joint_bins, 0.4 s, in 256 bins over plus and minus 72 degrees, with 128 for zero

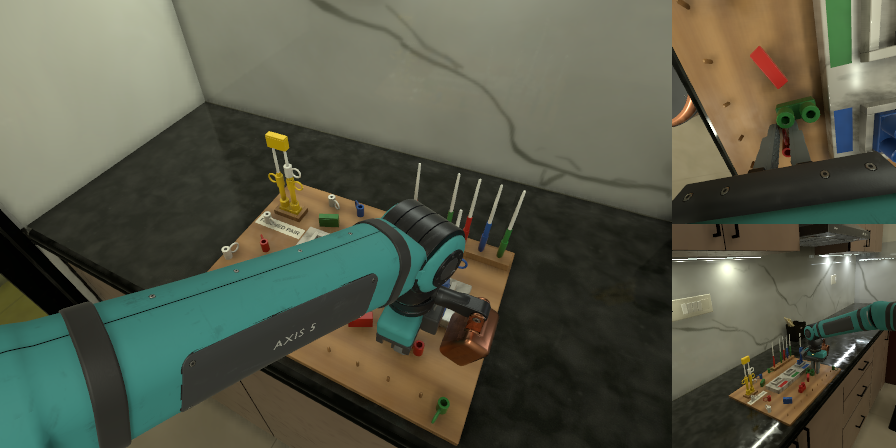R joints 37 7 105 0 68 69, 574 -389 29, 0 0 -100, 96 -27 0, 14. Camera 286 -381 587, 66 19 -72, 22 -97 -6

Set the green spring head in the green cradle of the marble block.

128 125 119 128 140 128 33
